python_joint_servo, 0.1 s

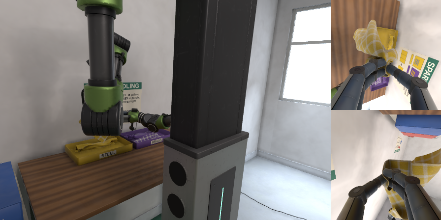R joints -9 -12 83 -29 36 -71, 501 -7 1093, 42 91 7, -87 42 -26, 0, tips 0 -5 145, 12 3 146, -12 4 148. L joints -37 -7 144 -35 -76 -152, 451 61 1262, 47 -4 -88, 89 3 46, 0, tips 0 10 144, 12 -7 147, -12 -7 146. Torso joints 840. Base. Camera -429 453 1344, 73 -66 -21, -66 -75 4
right.servo_j([-0.152, -0.212, 1.448, -0.508, 0.631, -1.235])
right.gripper.move(0.000)
right.move_thumb(0.000, -0.005, 0.145)
right.move_index(0.012, 0.003, 0.146)
right.move_middle(-0.012, 0.004, 0.148)
left.servo_j([-0.648, -0.127, 2.506, -0.604, -1.327, -2.649])
left.gripper.move(0.000)
left.move_thumb(0.000, 0.010, 0.144)
left.move_index(0.012, -0.007, 0.147)
left.move_middle(-0.012, -0.007, 0.146)
torso.move(0.840)
base.move(0.000, 0.000, 0.000)

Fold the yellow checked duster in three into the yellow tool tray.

right.servo_j([-0.164, -0.307, 1.640, -0.502, 0.445, -1.386])
right.move_thumb(0.000, 0.021, 0.129)
right.move_index(0.012, -0.016, 0.136)
right.move_middle(-0.012, -0.019, 0.134)
left.servo_j([-0.621, -0.154, 2.506, -0.580, -1.293, -2.640])
left.move_thumb(0.000, -0.013, 0.131)
left.move_index(0.012, 0.014, 0.136)
left.move_middle(-0.012, 0.012, 0.136)
